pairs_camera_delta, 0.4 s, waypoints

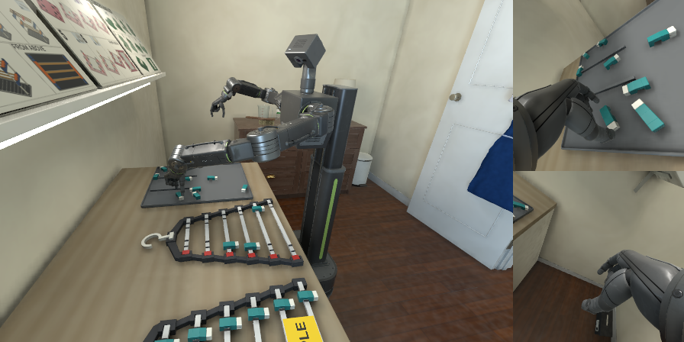R -236 -340 1418, -4 91 42, -100 -6 5, 36, tips 13 6 105, 12 72 106, 5 36 62, -8 34 56, -18 33 50. L -314 77 947, -3 91 42, 60 36 -71, 37, tips 13 -6 105, 13 -73 105, 5 -37 63, -8 -34 56, -18 -33 50. Base. Camera 523, 4 -91 -42

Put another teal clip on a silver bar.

R: position x=-1 y=+0 z=-1 grip=+1 thumb thumb_x=+0 thumb_y=+0 thumb_z=+0 index index_x=+0 index_y=+0 index_z=+0 middle middle_x=+0 middle_y=+0 middle_z=+0 ring ring_x=+0 ring_y=+0 ring_z=+0 little little_x=-1 little_y=+0 little_z=-1 | L: position x=-1 y=+18 z=+8 rotation rx=+0.0 ry=-0.1 rz=-0.3 thumb thumb_x=+0 thumb_y=+0 thumb_z=+0 index index_x=+0 index_y=+1 index_z=+0 middle middle_x=+0 middle_y=+0 middle_z=-1 ring ring_x=+0 ring_y=+0 ring_z=+0 little little_x=+0 little_y=+0 little_z=-1 | base forward=+0 left=+0 turn_left=+0.0
